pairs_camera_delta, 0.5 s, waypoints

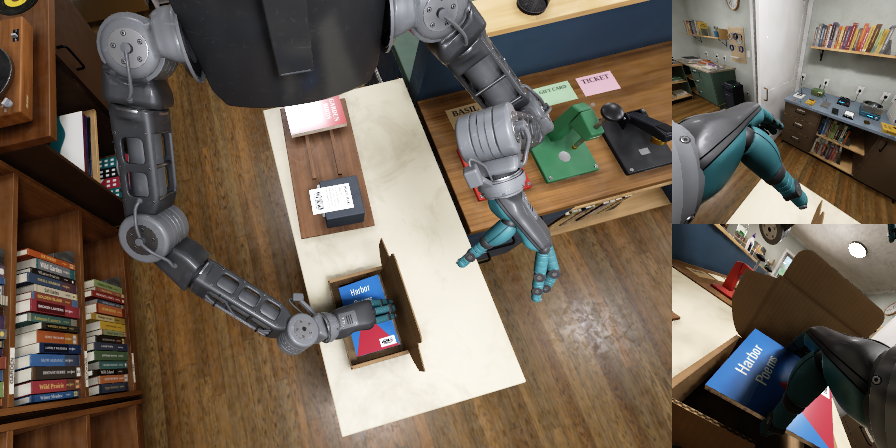R 80 220 954, 37 21 90, 89 -37 -28, 96, tips 15 -15 121, 21 107 124, 4 105 125, -13 105 122. L 256 82 598, -22 82 53, -89 -39 24, 96, tips 15 12 123, 21 -106 124, 4 -106 125, -13 -107 122. Camera 1065, -2 -34 -94

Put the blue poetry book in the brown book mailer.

R: position x=+3 y=+15 z=+42 rotation rx=-0.8 ry=-2.6 rz=+1.0 grip=-4 thumb thumb_x=-3 thumb_y=+10 thumb_z=+2 index index_x=+0 index_y=-14 index_z=+4 middle middle_x=+0 middle_y=-3 middle_z=+0 ring ring_x=+1 ring_y=-5 ring_z=+1 | L: position x=+0 y=+0 z=-1
